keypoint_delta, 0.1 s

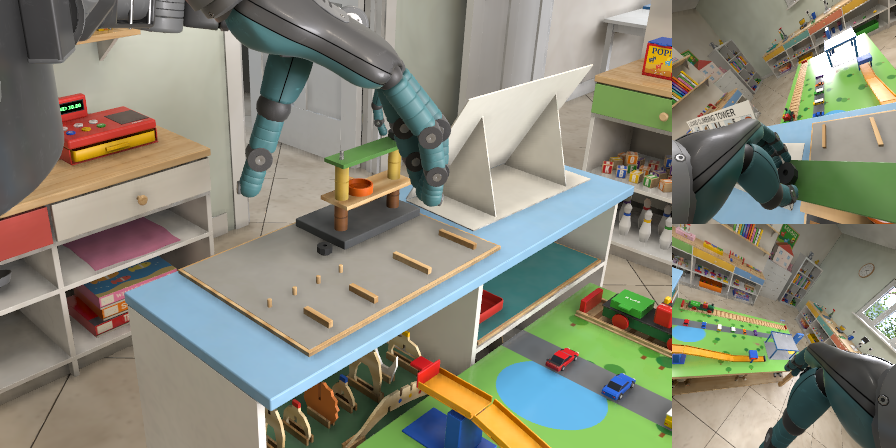R 2 197 470, 0 100 0, 100 0 7, 96, tips 15 -12 123, 21 106 124, 4 106 125, -13 107 122. L 121 489 1409, -1 100 1, -98 -1 19, 33, tips 15 -23 124, 24 -71 125, 6 -71 125, -10 -40 62. Base. Camera 682, 0 44 90, 100 -1 0

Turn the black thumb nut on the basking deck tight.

R500500500500500500500500500 L500500500495500482506500515t500500500i500500500m500500500r500500502 B500500500
